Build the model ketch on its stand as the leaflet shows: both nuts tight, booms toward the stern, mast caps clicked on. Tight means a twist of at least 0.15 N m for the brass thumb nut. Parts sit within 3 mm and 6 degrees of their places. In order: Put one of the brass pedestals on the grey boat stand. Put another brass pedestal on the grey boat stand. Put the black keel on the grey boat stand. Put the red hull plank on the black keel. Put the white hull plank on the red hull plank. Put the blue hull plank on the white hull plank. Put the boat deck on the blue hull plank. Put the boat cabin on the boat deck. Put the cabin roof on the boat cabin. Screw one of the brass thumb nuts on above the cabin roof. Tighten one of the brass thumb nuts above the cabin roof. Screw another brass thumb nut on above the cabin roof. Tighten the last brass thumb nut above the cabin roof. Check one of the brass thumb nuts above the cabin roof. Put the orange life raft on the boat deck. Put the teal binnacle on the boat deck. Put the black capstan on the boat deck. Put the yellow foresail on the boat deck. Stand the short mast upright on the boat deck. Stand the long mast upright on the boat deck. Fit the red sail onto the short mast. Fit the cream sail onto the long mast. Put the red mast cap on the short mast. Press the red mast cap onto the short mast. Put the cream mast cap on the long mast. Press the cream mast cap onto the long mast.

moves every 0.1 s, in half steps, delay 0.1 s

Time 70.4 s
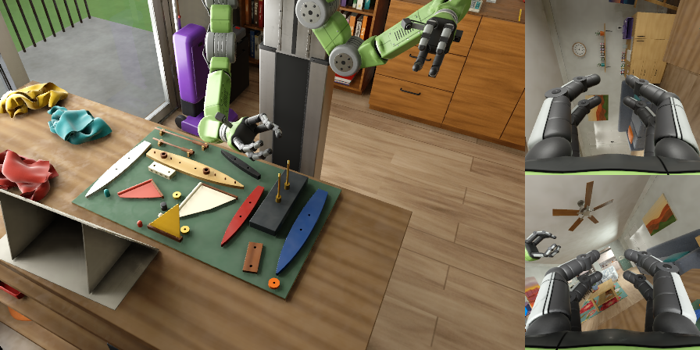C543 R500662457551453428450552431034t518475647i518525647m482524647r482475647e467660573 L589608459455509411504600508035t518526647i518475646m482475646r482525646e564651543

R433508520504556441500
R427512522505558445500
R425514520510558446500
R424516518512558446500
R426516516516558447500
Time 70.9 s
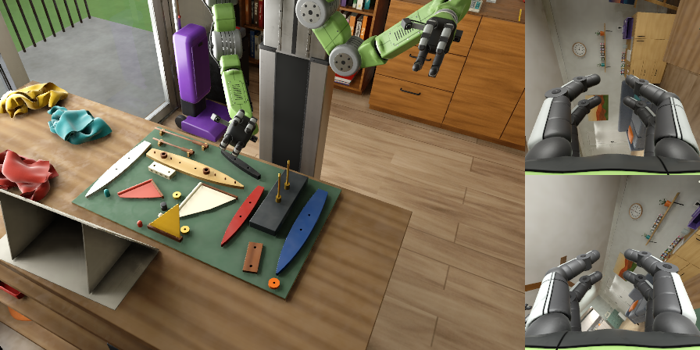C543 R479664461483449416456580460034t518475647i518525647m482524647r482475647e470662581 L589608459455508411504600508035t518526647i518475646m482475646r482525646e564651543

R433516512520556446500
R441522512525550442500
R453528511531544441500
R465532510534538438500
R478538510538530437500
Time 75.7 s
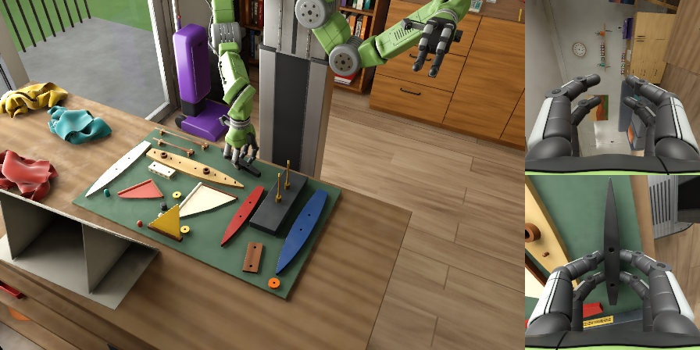C543 R484721502500600500568500573015t518484645i518515645m482515645r482484645e469655578 L589608459455508411504600508035t518526647i518475646m482475646r482525646e564651543

R526438473500450500500
R532438463500434500500
R533442459500426500500
R536448461502426500500
R534450463502426500500
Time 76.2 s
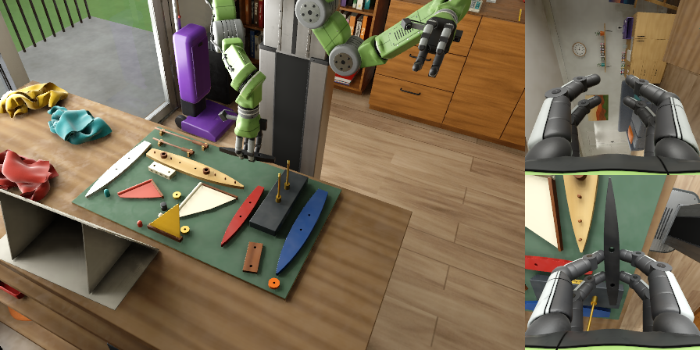C543 R492705493500600500515500599015t518484645i518515645m482515645r482484645e473647567 L589608459455508411504600508035t518526647i518475646m482475646r482525646e564651543

R532454463500426500500
R532456463500424498500
R534456463500424498500
R536456461498426500500
R537458458498428500500
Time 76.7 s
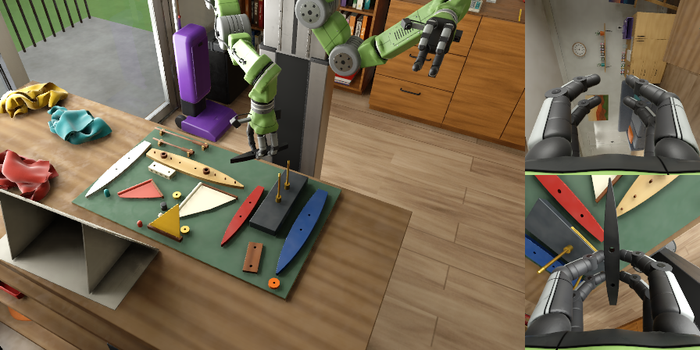C543 R502693482500600501447499585015t518484645i518515645m482515645r482484645e479638555 L589608459455509411504600508035t518526647i518475646m482475646r482525646e564651543

R537460458500432498500
R538468460500440498500
R534480463498452500500
R523498476498466500500
R512512489498478499500
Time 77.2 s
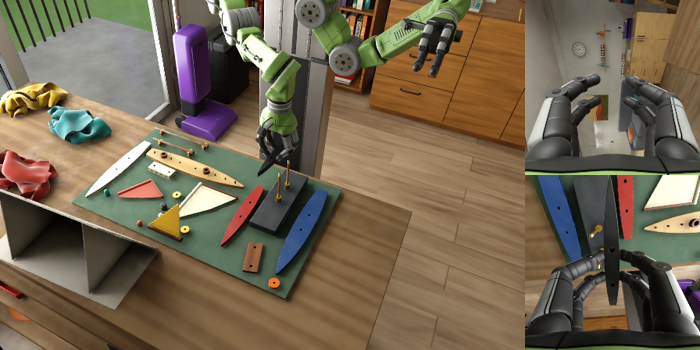C543 R511687471499600501412499548015t518484645i518515645m482515645r482484645e485629543 L589608459455509411504600508035t518526647i518475646m482475646r482525646e564651543

hold
R499502502
hold
R499498502500500500500
R500498502
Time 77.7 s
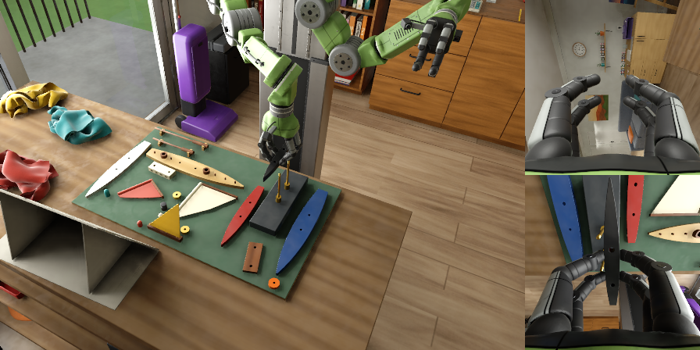C543 R511689470500600500410500544015t518484645i518515645m482515645r482484645e485629543 L589608459455508411504600508035t518526647i518475646m482475646r482525646e564651543

hold
hold
hold
hold
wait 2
R506500492
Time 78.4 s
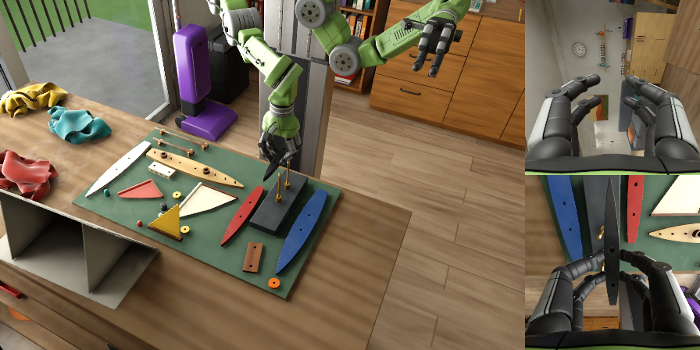C543 R512689470500600500410500544015t518484645i518515645m482515645r482484645e485629543 L589608459455508411504600508035t518526647i518475646m482475646r482525646e564651543

R512502483
R514504480
R511506485
R507504494
hold
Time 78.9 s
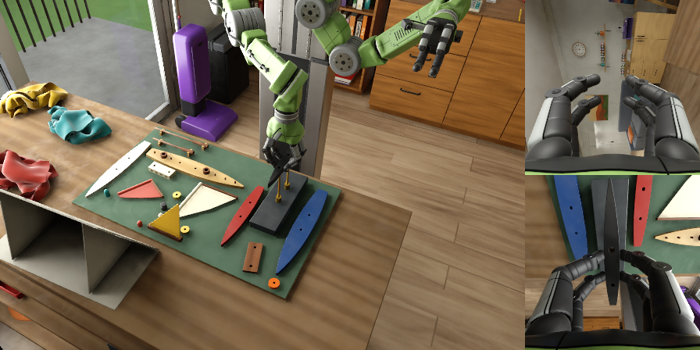C543 R515691466500600501410500544015t518484645i518515645m482515645r482484645e487627538 L589608459455509411504600508035t518526647i518475646m482475646r482525646e564651543

hold
hold
hold
hold
hold
hold
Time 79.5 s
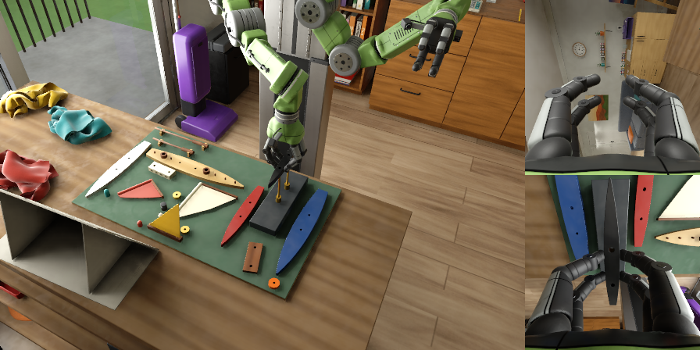C543 R515690466500600500410500544015t518484645i518515645m482515645r482484645e487627538 L589608459455508411504600508035t518526647i518475646m482475646r482525646e564651543

R499498502
hold
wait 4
R499502502498500500500
R499506504
R501506504
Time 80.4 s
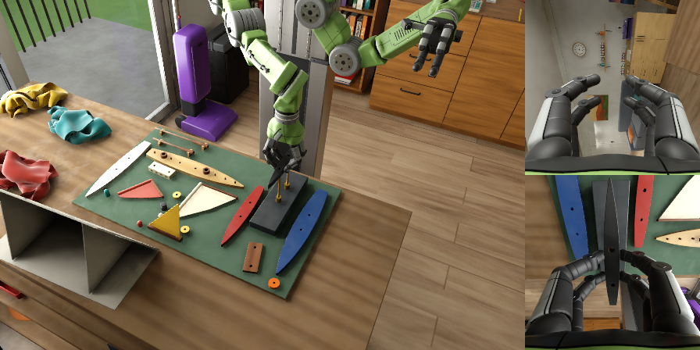C543 R515691466500600500410500544015t518484645i518515645m482515645r482484645e487628539 L589608459455509411504600508035t518526647i518475646m482475646r482525646e564651543

R500506502
R499506502
R499506502
hold
hold
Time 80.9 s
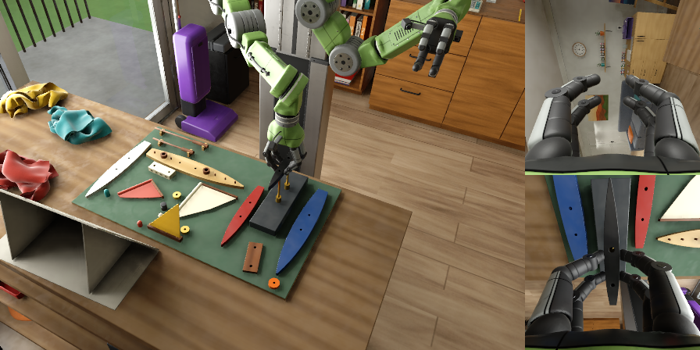C543 R515693466500600500410500544015t518484645i518515645m482515645r482484645e487628538 L589608459455508411504600508035t518526647i518475646m482475646r482525646e564651543

hold
R499502502
R499506502
R499508502
R500508502
R499506502
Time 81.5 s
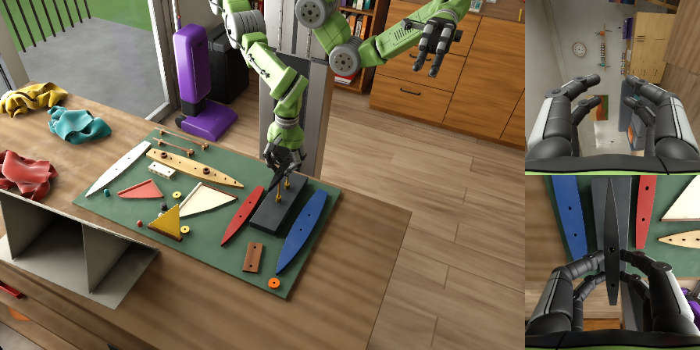C543 R515694466500600499410500544015t518484645i518515645m482515645r482484645e488629538 L589608459455508411504600508035t518526647i518475646m482475646r482525646e564651543

R499506502
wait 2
R498504500
R498502500
hold
R500502500
R500502502
hold
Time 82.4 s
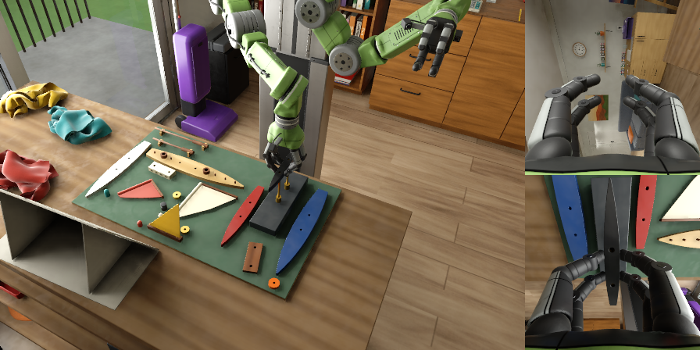C543 R515694466500600500410500544015t518484645i518515645m482515645r482484645e488629538 L589608459455508411504600508035t518526647i518475646m482475646r482525646e564651543

R499502504
hold
R497502505
hold
R497502503
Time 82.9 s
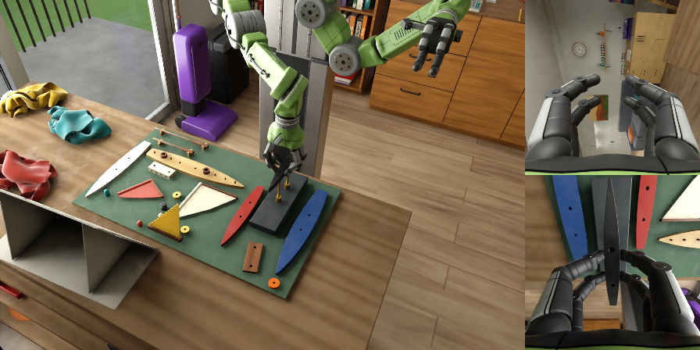C543 R515694466500600499410500544015t518484645i518515645m482515645r482484645e488629538 L589608459455508411504600508035t518526647i518475646m482475646r482525646e564651543

hold
R496502501
hold
R498506500
R499508502
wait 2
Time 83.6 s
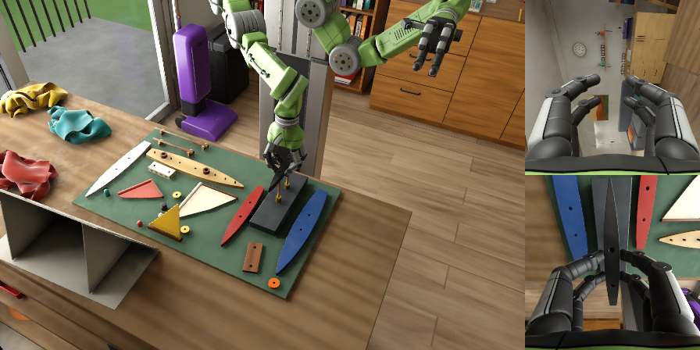C543 R515694466500600499410500544015t518484645i518515645m482515645r482484645e488629538 L589608459455508411504600508035t518526647i518475646m482475646r482525646e564651543

hold
R496506501
R496502499
R498502500
R500502500
R500502502
R501502504
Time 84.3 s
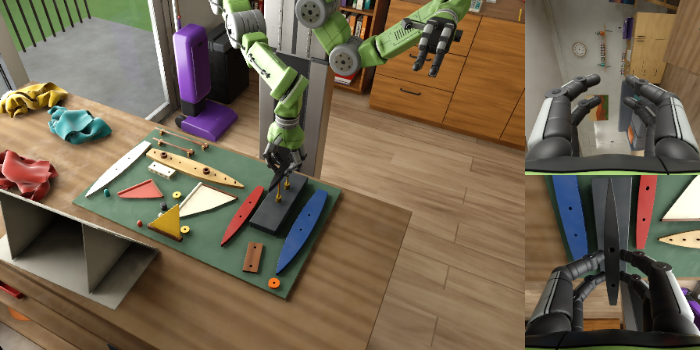C543 R515694466500600500410500544015t518484645i518515645m482515645r482484645e488629538 L589608459455508411504600508035t518526647i518475646m482475646r482525646e564651543

hold
R499502506
R498502507
R495502505
R494498501
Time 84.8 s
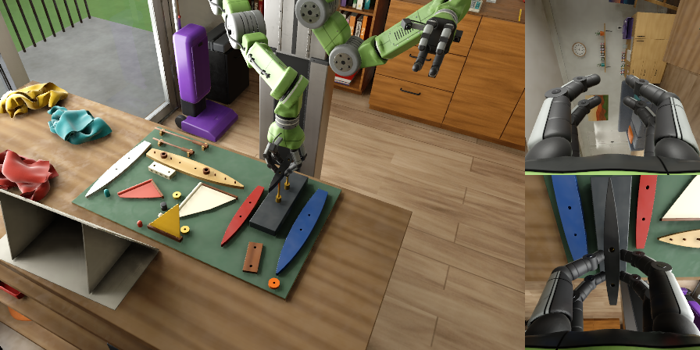C543 R515695466500600500410500544015t518484645i518515645m482515645r482484645e487629539 L589608459455509411504600508035t518526647i518475646m482475646r482525646e564651543

R496498499
hold
R498498499
R500500500
R500504502
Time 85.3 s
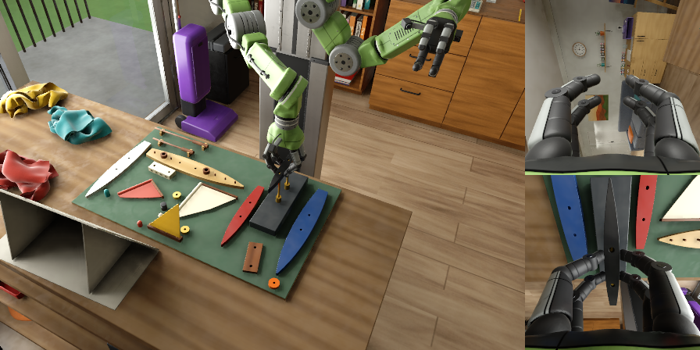C543 R515695466500600500410500544015t518484645i518515646m482515645r482484645e488629538 L589608459455508411504600508035t518526647i518475646m482475646r482525646e564651543

hold
Rt500522489i500470485m500470485
R499498502
hold
hold
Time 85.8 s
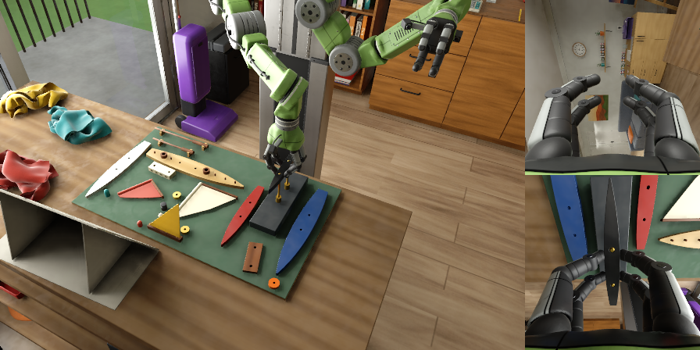C543 R515696466500600500410500544015t518484645i518515646m482515646r482484645e488629538 L589608459455508411504600508035t518526647i518475646m482475646r482525646e564651543

R499510502
R499520502
R499524502
R499524502
R499524502
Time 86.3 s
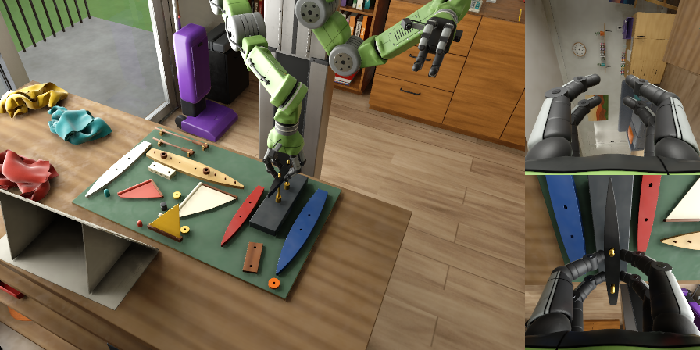C543 R515701466500600500410500544015t518484645i518515646m482515646r482484645e488631538 L589608459455509411504600508035t518526647i518475646m482475646r482525646e564651543

R499522502
R499522502
R499524502
R499526502
R499524502
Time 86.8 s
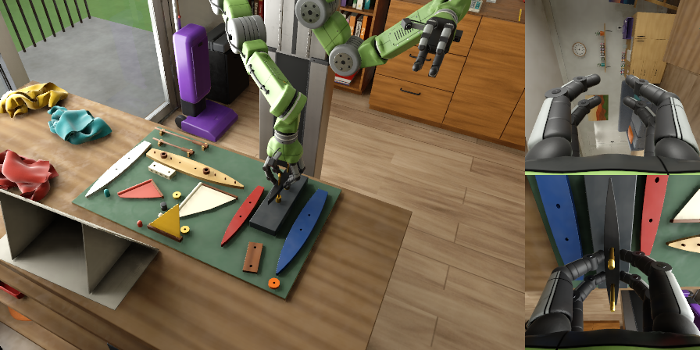C543 R515709466500600500410500544015t518484645i518515646m482515646r482484645e488633537 L589608459455509411504600508035t518526647i518475646m482475646r482525646e564651543

R499524502
R499524502
R499522502
R499518502
R499510502
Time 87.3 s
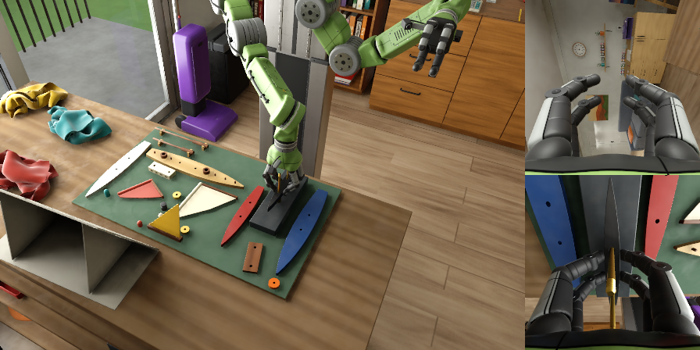C543 R515714466500600500410500544015t518484645i518515646m482515646r482484645e488634536 L589608459455508411504600508035t518526647i518475646m482475646r482525646e564651543

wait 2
Rt500517492i500476489m500476489r500524489
Rt500506498i500491497m500491497r500509497
Rt500499500i500501500m500501500r500499500
Rt500499500i500501500m500501500r500499500
Rt500499500i500501500m500501500r500499500
Rt500498500i500502500m500502500r500499500
Rt500498500r500498500
hold
Ri500502500m500502500
Rt500499500i500503500m500503500r500498500
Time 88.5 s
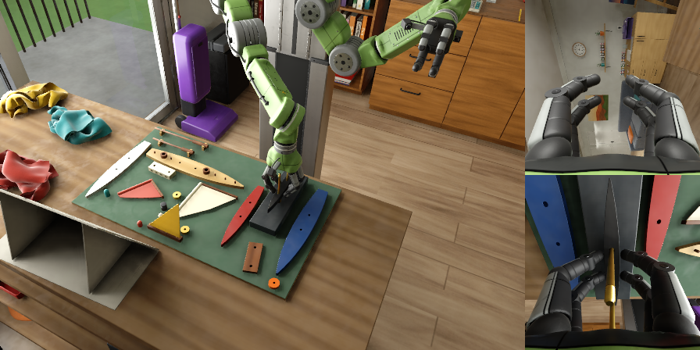C543 R515715466500600500410500544024t518480646i518520646m482520646r482480646e488634537 L589608459455508411504600508035t518526647i518475646m482475646r482525646e564651543

Rt500498500
Rt500498500
Rt500498501r500499501
hold
Ri500501500m500501500
R499494502 L497500503t500503500i500497500m500497500r500503500
R499476502 L485512496504500501500t500504500i500496500m500496500r500504500
R499450502 L470528487511500503500
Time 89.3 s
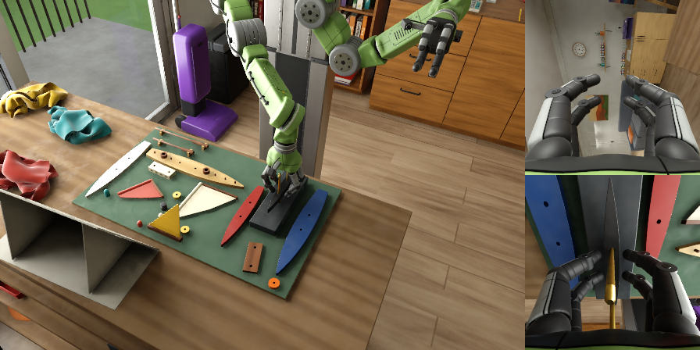C543 R515714466500600499410500544030t518477647i518523646m482523646r482478647e488634537 L588609459455509411504600508038t518527647i518473646m482473646r482527647e563651544

R499420502 L449548477520498507500e470510511
R499398502 L433562471529496509500e465512517
R497396503500504502500 L425572469536494512500
R491408506502510501500 L423574469538492513500
R466428512502528500500 L421576472541490515500
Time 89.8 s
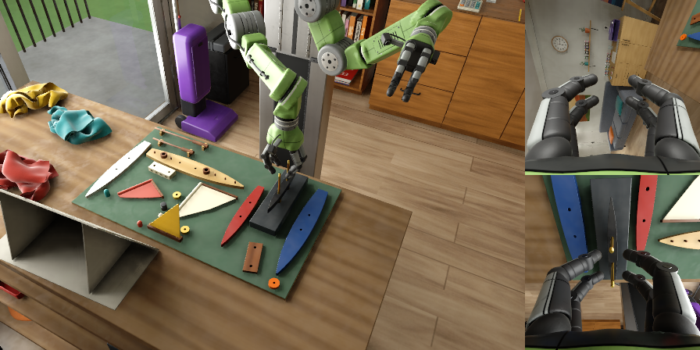C543 R514691466499600499411500546030t518477647i518523646m482523646r482478647e487627539 L572625450457527414494594532043t518529647i518471646m482471646r482529647e554653549

R434448518502548500500 L419574472545486514500
R410468526502564500500 L418574475546484513500
R398480529502574500500 L416574477546482513500
R398490529502578501500 L417576479546478513500
R404496527502580501500 L417576481548476513500
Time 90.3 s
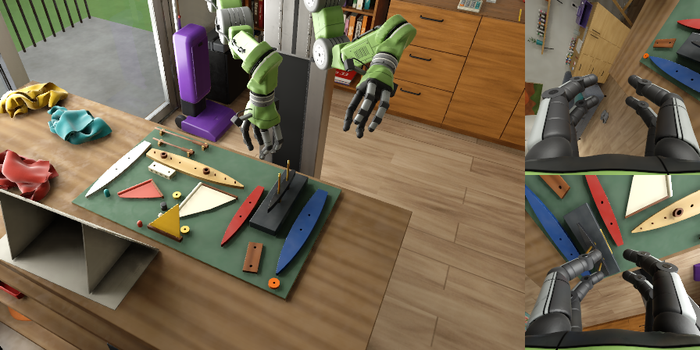C543 R494680471500600499447501585030t518477647i518523646m482523646r482478647e476631547 L550647443463555426476572566043t518529647i518471646m482471646r482529647e554652552

R410502526502580501500 L418576483548474511500
R413502523502580501500 L418576483547470509500
R415504525502580500500 L416576483547468507500
R415504525500578500500 L414574486545468506500
R415506525502578501500 L413574488542466502500
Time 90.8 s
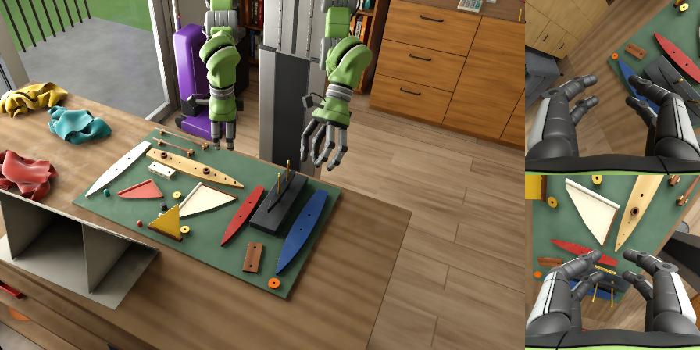C543 R470681477501600500519500598030t518477647i518523646m482523646r482478647e467636554 L528669438474581448451535580043t518529647i518471646m482471646r482529647e553649539

R417506524502578501500 L414574492541466500500
R419506524500578502500e485506506 L414576494539466499500e457488426
R419506524500578500500 L414576494536466497500
R417506524500578500500 L415574496534466496500
R415506525500576500500 L415574498530468495500
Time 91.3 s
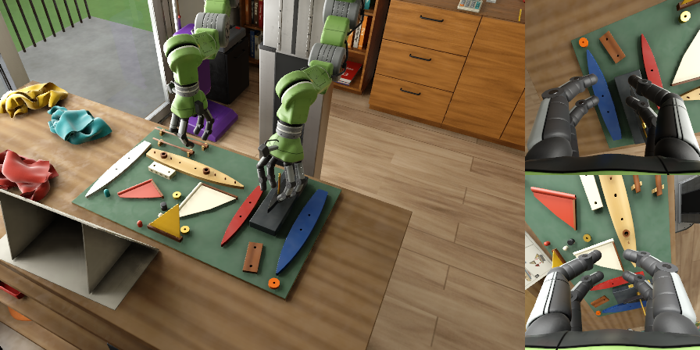C543 R447682483501600500581500559030t518477647i518523646m482523646r482478647e460639557 L505691436488596475426508567043t518529647i518471646m482471646r482529647e541644519

R413508525502576500500 L416574502527470493500
R408508526502578501500 L417572504523472494500
R404508527500578502500 L427562505517478494500
R402510528500574500500 L442550508513482495500
R412508525500562502500 L461534507508488498500
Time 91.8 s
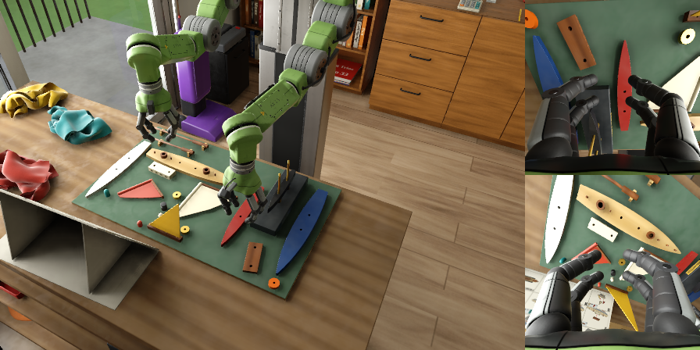C543 R419685490501600500598499483030t518477647i518523646m482523646r482478647e450642558 L482712437500600498411501546043t518529647i518471646m482471646r482529647e525636503

R423508523500548502500 L475520506504494501500
R446504517500532502500 L489508505502498501500
R468502512500520502500
R487500507
hold
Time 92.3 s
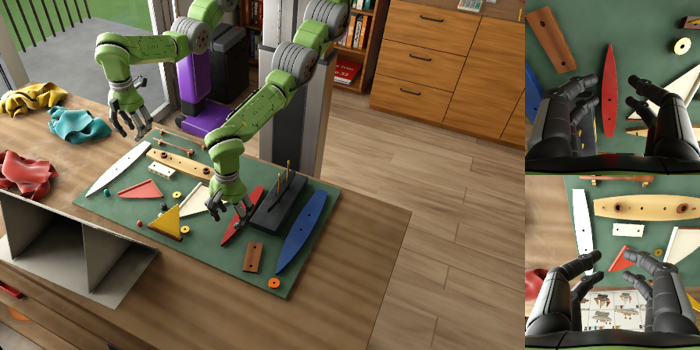C543 R406687494501600501590500456030t518477647i518523646m482523646r482478647e445643558 L479715438500600500410500543043t518529647i518471646m482471646r482529647e521634500

hold
hold
R500498502500502500500
hold
L504498501
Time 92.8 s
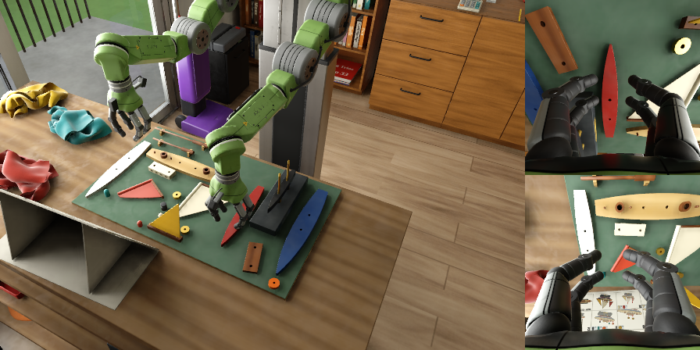C543 R406687494501600501589500455030t518477647i518523646m482523646r482478647e445643558 L479715437500600500410500543043t518529647i518471646m482471646r482529647e522634500

hold
hold
hold
L504516499
L507534496
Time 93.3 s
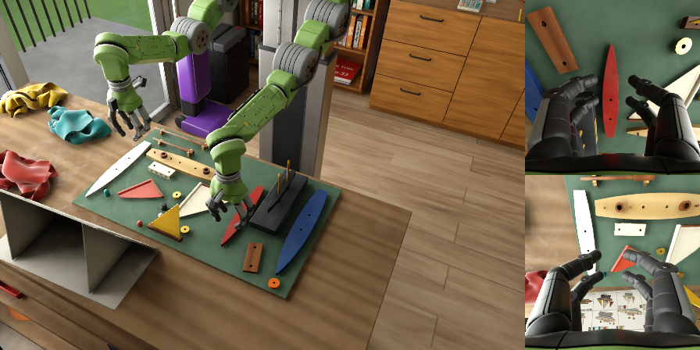C543 R406687494501600501589500455030t518477647i518523646m482523646r482478647e445643558 L479715437500600500410500543043t518529647i518471646m482471646r482529647e521634499

L505540497
L501536498
L502528501
L503520503
L503510503
